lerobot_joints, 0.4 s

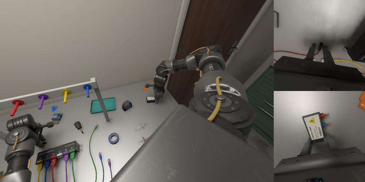R joints 71 74 -104 92 -56 -5 -122, 391 -565 862, 2 2 -100, 74 -67 0, 46. L joints 44 -5 -19 52 8 -94 74, 663 159 864, 6 13 -99, -90 43 0, 27. Torso joints 836. Base. Head -46 46. Camera 106 -57 1533, 49 -50 -72, -72 -70 0
{"right_j1.pos": 71.5, "right_j2.pos": 74.4, "right_j3.pos": -104.1, "right_j4.pos": 91.9, "right_j5.pos": -56.4, "right_j6.pos": -5.0, "right_j7.pos": -121.7, "right_grip.pos": 42, "left_j1.pos": 43.6, "left_j2.pos": -5.5, "left_j3.pos": -18.8, "left_j4.pos": 52.4, "left_j5.pos": 7.7, "left_j6.pos": -94.4, "left_j7.pos": 74.1, "left_grip.pos": 24, "t1.pos": 835.9, "forward.pos": 0.0, "left.pos": 0.0, "turn_left.pos": 0.0, "pan.pos": -45.7, "tilt.pos": 45.7}

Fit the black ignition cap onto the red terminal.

{"right_j1.pos": 71.3, "right_j2.pos": 74.6, "right_j3.pos": -104.2, "right_j4.pos": 91.9, "right_j5.pos": -56.1, "right_j6.pos": -4.9, "right_j7.pos": -122.4, "right_grip.pos": 42, "left_j1.pos": 43.1, "left_j2.pos": -5.3, "left_j3.pos": -18.8, "left_j4.pos": 53.0, "left_j5.pos": 7.7, "left_j6.pos": -94.4, "left_j7.pos": 74.0, "left_grip.pos": 24, "t1.pos": 835.7, "forward.pos": 0.0, "left.pos": 0.0, "turn_left.pos": 0.0, "pan.pos": -45.7, "tilt.pos": 45.7}
